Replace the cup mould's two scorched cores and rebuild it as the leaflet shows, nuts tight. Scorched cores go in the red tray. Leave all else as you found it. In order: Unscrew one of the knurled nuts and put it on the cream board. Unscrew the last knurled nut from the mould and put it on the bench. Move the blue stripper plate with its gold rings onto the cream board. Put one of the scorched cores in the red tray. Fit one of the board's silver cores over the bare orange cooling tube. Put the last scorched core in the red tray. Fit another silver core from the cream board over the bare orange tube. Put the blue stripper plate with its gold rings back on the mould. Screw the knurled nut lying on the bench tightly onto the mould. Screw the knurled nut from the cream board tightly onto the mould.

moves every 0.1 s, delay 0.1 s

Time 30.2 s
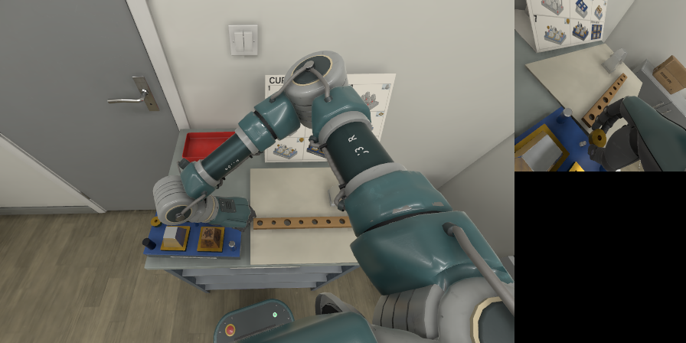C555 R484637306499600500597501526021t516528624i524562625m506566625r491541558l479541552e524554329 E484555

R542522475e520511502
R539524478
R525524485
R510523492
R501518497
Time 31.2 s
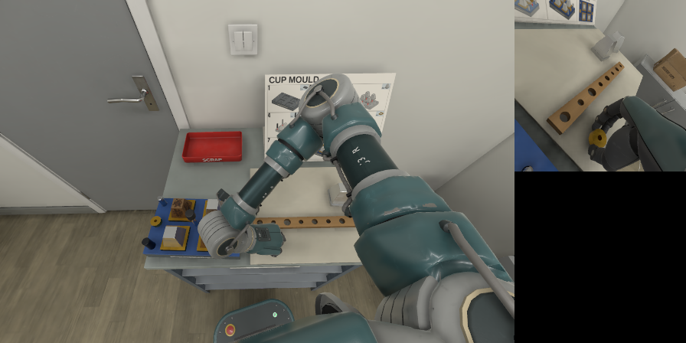C555 R503653295500600500597500525021t515528624i524562625m506566625r490542556l478541551e532564329 E484555

Rt500507499i499497499m500496499
Rt501500500i500500501m500499500
Rt500499500i500501500m500501500
Rt500499500i500502500m500502500
Rt500499500i500502500m500503500
R499498499t500498500i500503500m500503500
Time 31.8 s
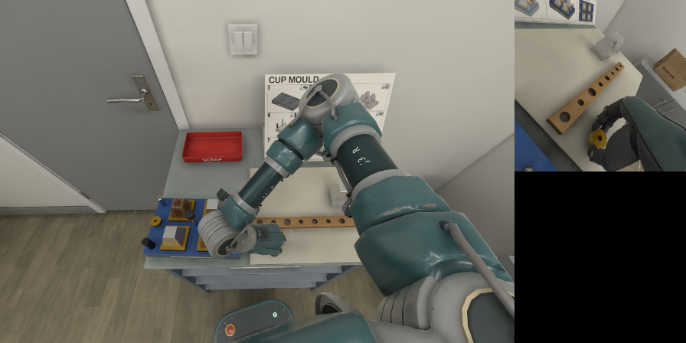C555 R503653295500600500597500525025t515526625i524564626m506567625r490542556l478541551e532564329 E484555

R499488499t500492500i500510500m500508500r500499503l500499502
R499477499t500492500i500511500l500498505
R500470499r500497504
R499468498r500499506
R499468498l501500502
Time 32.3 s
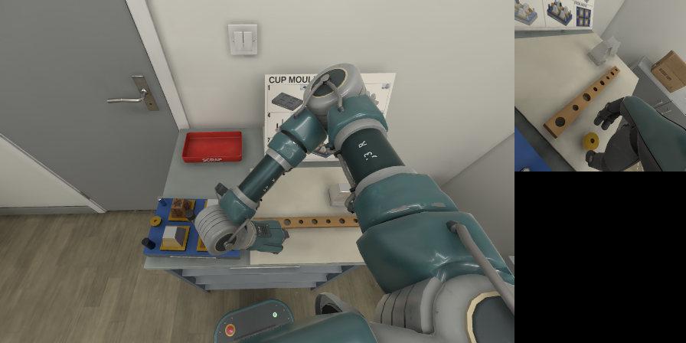C555 R503645295500600500597500525042t515518625i524575626m506575625r490540560l478539555e533558329 E484555

R499469499l501500502
R499469499r500500502
R498468499500499500500r500500502l500500502
R494469500500498500500e499472498
R486473501500497500500e487465496
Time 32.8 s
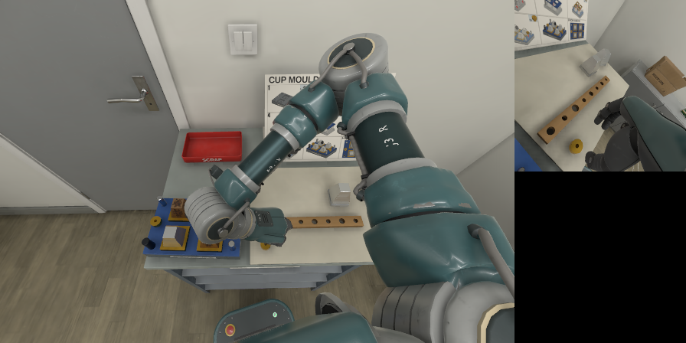C555 R503628295500600500597500525044t515517624i524576626m506576625r490540565l478539558e536547330 E484555

R469481504500495500500e473473495
R455489507500492500500
R447495508500490500500
R444499508500489500500
R444500508501489500500
